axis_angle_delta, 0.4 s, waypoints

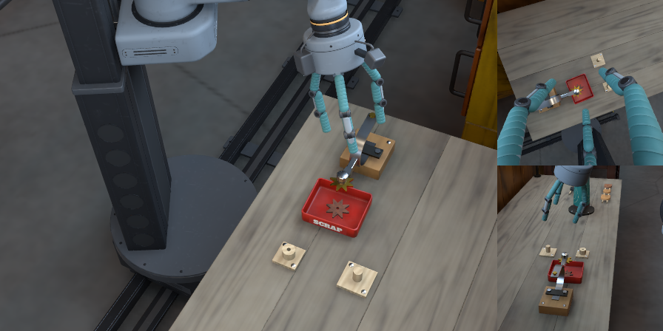R 413 -358 248, 19 -31 -93, -11 -95 29, 100. Base. Camera 280 -1242 1212, -4 64 -76, 100 -1 -6

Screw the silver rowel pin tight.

done
